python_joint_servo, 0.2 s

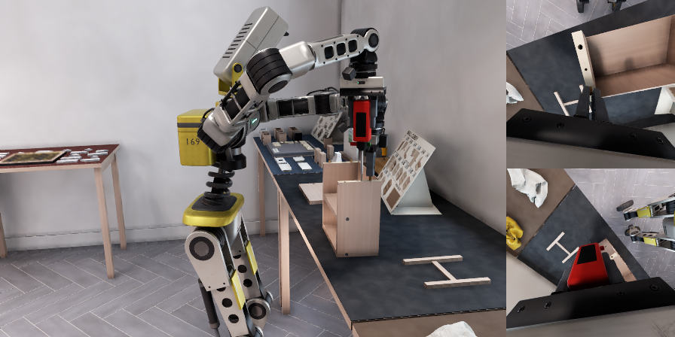R joints 136 38 -113 87 -56 100 147, 442 -209 1240, 1 0 -100, -97 23 -1, 42. L joints 96 -5 -86 61 94 -96 -127, 475 -77 1072, 0 0 -100, 23 97 0, 6. Torso joints 463. Base. Camera 380 -1414 1432, -19 95 -25, 98 18 -3
right.servo_j([2.379, 0.667, -1.977, 1.512, -0.979, 1.738, 2.569])
right.gripper.move(0.042)
left.servo_j([1.675, -0.080, -1.496, 1.072, 1.635, -1.676, -2.214])
left.gripper.move(0.006)
torso.move(0.463)
base.move(0.000, 0.000, 0.000)

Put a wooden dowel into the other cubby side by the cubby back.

right.servo_j([2.380, 0.665, -1.976, 1.508, -0.978, 1.741, 2.568])
right.gripper.move(0.032)
left.servo_j([1.673, -0.080, -1.497, 1.072, 1.636, -1.679, -2.214])
left.gripper.move(0.000)
